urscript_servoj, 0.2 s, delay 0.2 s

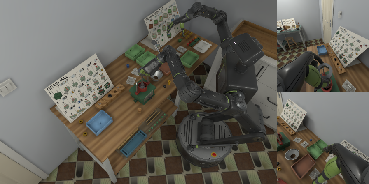R joints 125 73 -86 111 -87 87 -126, 435 -313 315, 4 25 -97, 98 -18 0, 96, tips 15 -12 123, 21 106 124, 4 106 125, -13 107 122, -28 104 102. L joints 118 15 -100 83 70 -93 138, 605 60 282, 47 -25 -85, -46 -89 0, 35, tips 15 -11 124, 15 -78 125, 6 -45 63, -10 -43 56, -22 -42 51. Torso joints 339. Base. Camera 436 937 1287, 13 -57 -81, -98 -21 -1
servoj([2.1869, 1.2762, -1.5088, 1.9316, -1.5182, 1.5234, -2.1930]) # right
rq_move(0) # right
set_thumb([0.015, -0.012, 0.123]) # right
set_index([0.021, 0.106, 0.124]) # right
set_middle([0.004, 0.106, 0.125]) # right
set_ring([-0.013, 0.107, 0.122]) # right
set_little([-0.028, 0.104, 0.102]) # right
servoj([2.0606, 0.2674, -1.7449, 1.4566, 1.2162, -1.6267, 2.4074]) # left
rq_move(162) # left
set_thumb([0.015, -0.011, 0.124]) # left
set_index([0.015, -0.078, 0.125]) # left
set_middle([0.006, -0.045, 0.063]) # left
set_ring([-0.010, -0.043, 0.056]) # left
set_little([-0.022, -0.042, 0.051]) # left
set_torso([0.339])
set_base([0.000, 0.000, 0.0000])

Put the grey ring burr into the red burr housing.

servoj([2.1876, 1.2760, -1.5083, 1.9308, -1.5174, 1.5241, -2.1933]) # right
servoj([2.0567, 0.2541, -1.7475, 1.4560, 1.2171, -1.6266, 2.4213]) # left
rq_move(202) # left
set_thumb([0.017, -0.033, 0.121]) # left
set_index([0.017, -0.058, 0.121]) # left
set_middle([0.006, -0.044, 0.063]) # left
set_ring([-0.010, -0.044, 0.056]) # left
set_base([0.000, 0.000, -0.0002])
